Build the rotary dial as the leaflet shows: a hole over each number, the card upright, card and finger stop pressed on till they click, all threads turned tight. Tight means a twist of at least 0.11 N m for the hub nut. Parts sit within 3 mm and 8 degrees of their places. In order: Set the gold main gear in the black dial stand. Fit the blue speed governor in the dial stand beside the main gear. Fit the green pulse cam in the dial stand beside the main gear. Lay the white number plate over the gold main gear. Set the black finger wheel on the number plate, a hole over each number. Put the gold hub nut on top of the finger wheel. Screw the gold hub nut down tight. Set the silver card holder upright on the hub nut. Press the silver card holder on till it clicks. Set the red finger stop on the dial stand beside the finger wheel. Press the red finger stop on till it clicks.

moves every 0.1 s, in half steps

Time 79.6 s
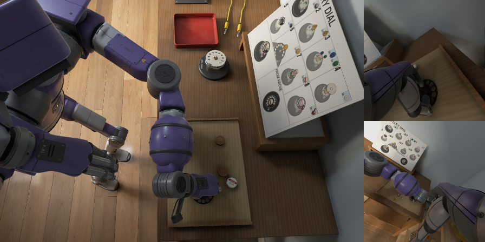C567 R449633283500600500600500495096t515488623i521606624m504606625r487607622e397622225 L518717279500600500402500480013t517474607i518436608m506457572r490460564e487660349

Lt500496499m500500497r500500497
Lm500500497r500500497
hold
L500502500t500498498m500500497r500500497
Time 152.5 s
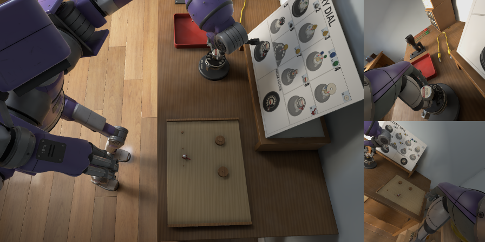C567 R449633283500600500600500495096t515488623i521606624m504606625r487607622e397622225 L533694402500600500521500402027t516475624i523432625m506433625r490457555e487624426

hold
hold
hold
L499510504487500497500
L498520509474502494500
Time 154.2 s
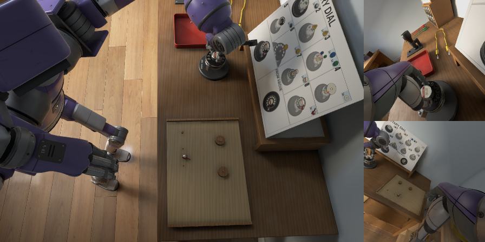C567 R449633283500600500600500495096t515488623i521606624m504606625r487607622e397622225 L533698402501600496520496402027t515475624i523432625m506433625r490457555e487629428

L500506500506500501500
L500504500
hold
hold
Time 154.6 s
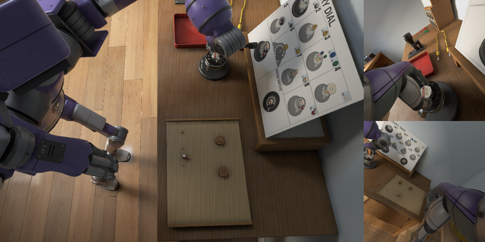C567 R449633283500600500600500495096t515488623i521606624m504606625r487607622e397622225 L533698402500600500520500402027t515475624i523432625m506433625r490457555e488629427

L500496500
L498486500
L498478500
L500478500
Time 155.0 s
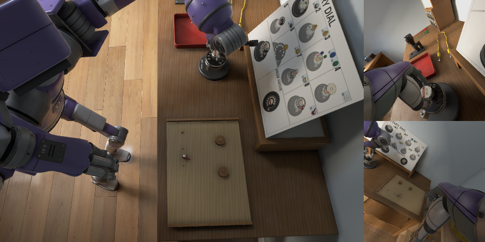C567 R449633283500600500600500495096t515488623i521606624m504606625r487607622e397622225 L533696402500600500520500402027t515475624i523432625m506433625r490457555e488628427

L500486500
hold
hold
L503508495513500503500
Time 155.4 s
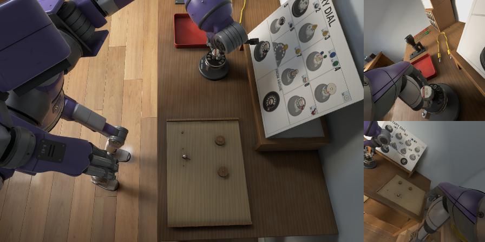C567 R449633283500600500600500495096t515488623i521606624m504606625r487607622e397622225 L533694402500600500520500402027t515475624i523432625m506433625r490457555e487627428

L503516493524500507500
L503518493519500504500
L501514498511500502500
L500510500
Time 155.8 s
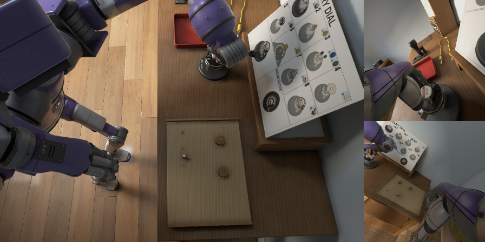C567 R449633283500600500600500495096t515488623i521606624m504606625r487607622e397622225 L534697402497599514520514403027t515475624i523432625m506433625r490457555e491628420

L500506500
L500504500
L499502502
L499502504498500499500
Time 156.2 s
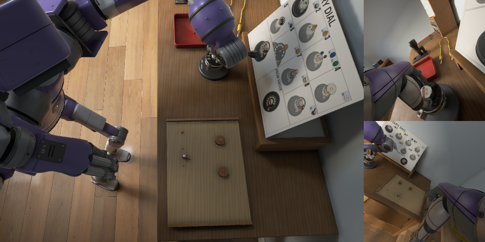C567 R449633283500600500600500495096t515488623i521606624m504606625r487607622e397622225 L533698402497599513520514403027t515475624i523432625m506433625r490457555e491629420

L499502506496500499500
L498502509489500498500
L498504509483500496500e484496530
L497504507483500498500
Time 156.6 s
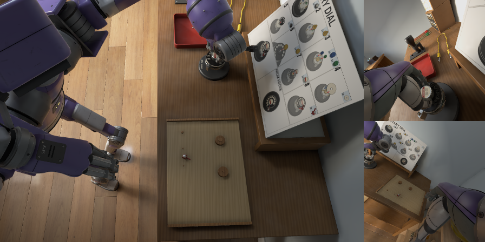C567 R449633283500600500600500495096t515488623i521606624m504606625r487607622e397622225 L533698402500600504520504402027t515475624i523432625m506434625r490457555e489628425

L499504504489500498500
hold
hold
L499496502
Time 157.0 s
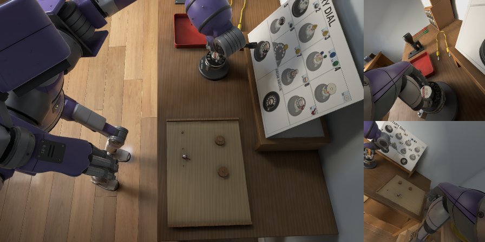C567 R449633283500600500600500495096t515488623i521606624m504606625r487607622e397622225 L533698402500600500520500402027t515475624i523432625m506434625r490457555e488628427

L499486502
L500478502
L500476500
L500486498
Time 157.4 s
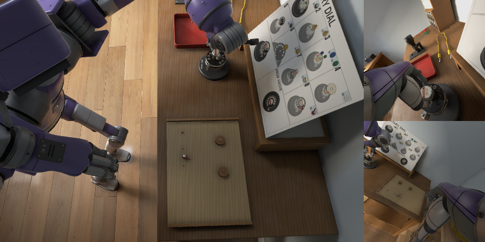C567 R449633283500600500600500495096t515488623i521606624m504606625r487607622e397622225 L533694402500600500520500402027t515475624i523432625m506434625r490457555e487627427

hold
hold
L499508506485500497500
L498518511474500496500
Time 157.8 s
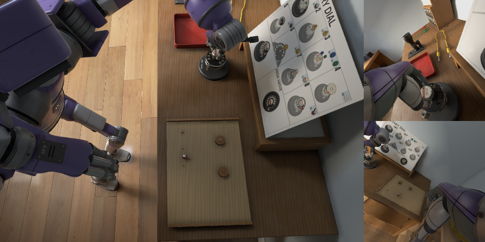C567 R449633283500600500600500495096t515488623i521606624m504606625r487607622e397622225 L533695403501600493520493402027t515475624i523432625m506434625r490457555e486628430

L498518509481500496500
L499514504489500498500
L500510500
L500508500
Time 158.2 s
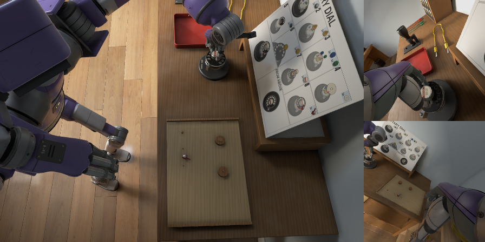C567 R449633283500600500600500495096t515488623i521606624m504606625r487607622e397622225 L533698403503599486520486403027t515476625i523433625m506434625r490457555e484630434

hold
L500502500
L500502498502500500500
L499502496506500501500
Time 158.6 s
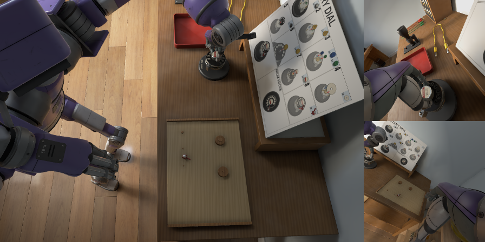C567 R449633283500600500600500495096t515488623i521606624m504606625r487607622e397622225 L533698403503599487520487403027t515476625i523433625m506434625r490457555e484630434

L501504496513500503500
L501504494517500504500
L501504496515500503500
L500506500511500504500
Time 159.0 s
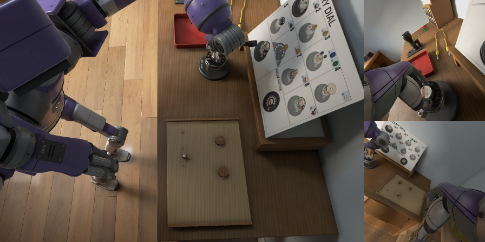C567 R449633283500600500600500495096t515488623i521606624m504606625r487607622e397622225 L533698402501600498520498402027t515475625i523432625m506434625r490457555e487629429

hold
hold
L500496500e499490496
L500486500
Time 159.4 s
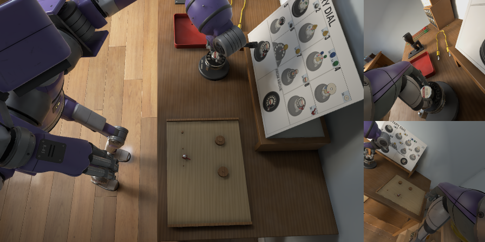C567 R449633283500600500600500495096t515488623i521606624m504606625r487607622e397622225 L533698402500600500520500402027t515475625i523432625m506434625r490457555e488628427

L499478502
L498478500
L500486500
hold
